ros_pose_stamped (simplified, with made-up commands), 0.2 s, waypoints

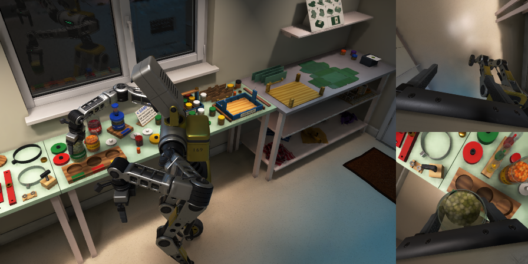R 575 -81 218, 25 -6 -97, -26 -97 0, 83. L 222 413 335, 0 0 -100, 0 -100 0, 110. Base. Camera -12 1186 1307, -4 -78 -62, -100 4 1
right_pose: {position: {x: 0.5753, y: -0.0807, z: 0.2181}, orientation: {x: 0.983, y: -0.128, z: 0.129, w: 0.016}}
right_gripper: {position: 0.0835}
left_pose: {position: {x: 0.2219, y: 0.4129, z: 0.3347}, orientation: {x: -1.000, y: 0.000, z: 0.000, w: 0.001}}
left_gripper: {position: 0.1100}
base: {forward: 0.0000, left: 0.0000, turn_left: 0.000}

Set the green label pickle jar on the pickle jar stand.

right_pose: {position: {x: 0.5846, y: -0.0851, z: 0.2091}, orientation: {x: 0.983, y: -0.128, z: 0.130, w: 0.016}}
right_gripper: {position: 0.0730}
left_pose: {position: {x: 0.2214, y: 0.4130, z: 0.3347}, orientation: {x: -1.000, y: 0.000, z: 0.000, w: 0.001}}
